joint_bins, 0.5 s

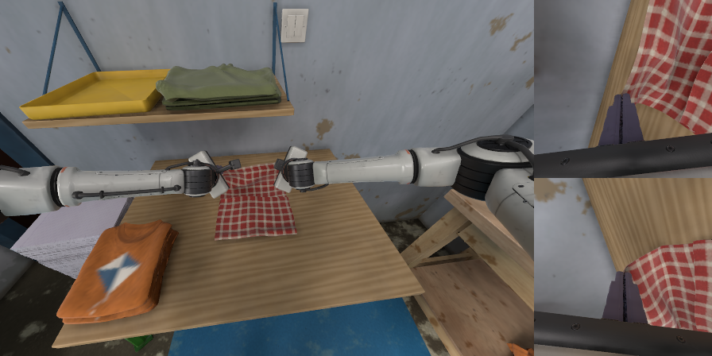R joints 86 29 -107 96 -156 61 30, 663 -112 957, 82 2 -57, -52 44 -73, 2. L joints 87 29 -109 96 25 -61 32, 662 114 957, 82 -2 -58, -52 -45 -73, 1. Torso joints 404. Base. Head -6 43. Camera 153 -8 1378, 73 -7 -68, -10 -100 0

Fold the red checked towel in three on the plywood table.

104 119 151 95 117 116 176 0 102 121 151 97 113 140 178 0 128 128 128 128 128 128
